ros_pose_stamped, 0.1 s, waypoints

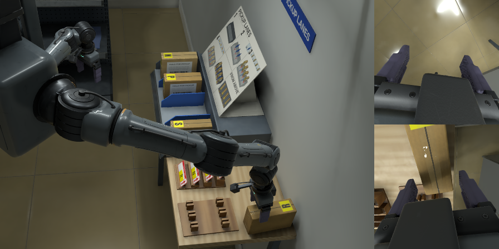R 463 -597 118, 10 -7 -99, -61 -80 0, 77. L 537 315 154, 0 0 -100, 0 -100 0, 94. Base. Camera -436 -890 1397, 58 40 -71, 62 -78 7
right_pose: {position: {x: 0.4625, y: -0.5967, z: 0.1177}, orientation: {x: 0.946, y: -0.319, z: 0.058, w: 0.019}}
right_gripper: {position: 0.0774}
left_pose: {position: {x: 0.5372, y: 0.3148, z: 0.1538}, orientation: {x: -1.000, y: 0.000, z: 0.000, w: 0.000}}
left_gripper: {position: 0.0940}
base: {forward: 0.0000, left: 0.0000, turn_left: 0.000}

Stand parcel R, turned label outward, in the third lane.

right_pose: {position: {x: 0.4671, y: -0.6001, z: 0.1057}, orientation: {x: 0.947, y: -0.320, z: 0.031, w: 0.013}}
left_pose: {position: {x: 0.5364, y: 0.3153, z: 0.1536}, orientation: {x: -1.000, y: 0.000, z: 0.000, w: 0.000}}
base: {forward: -0.0002, left: -0.0003, turn_left: 0.000}
